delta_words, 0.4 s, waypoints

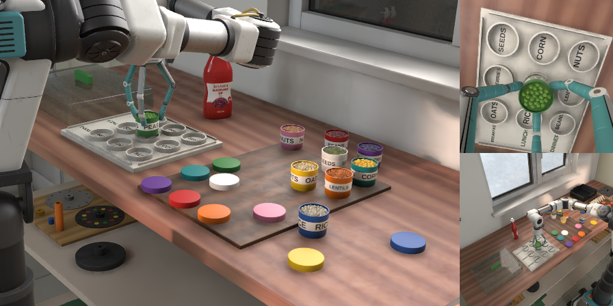R -195 599 1728, 0 100 0, -92 0 -39, 53, tips 0 -33 199, 28 16 200, -29 17 200. Base. Camera 1603, 1 37 93, 100 -2 0

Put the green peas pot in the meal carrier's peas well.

R down 16 cw 1 close 15t500511498i486491496m515491496 B500500501
